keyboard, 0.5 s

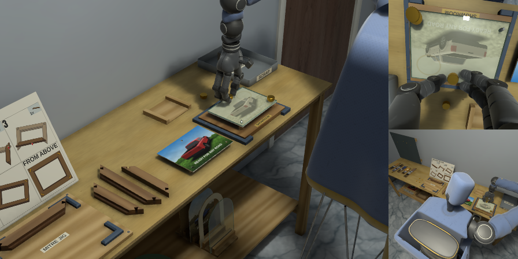R 128 1183 1969, 0 100 1, -58 1 -81, 30, tips 0 -27 177, 15 25 178, -15 26 178. Base. Camera 1253, 0 56 83, 100 0 0

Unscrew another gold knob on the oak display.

> e52 x1
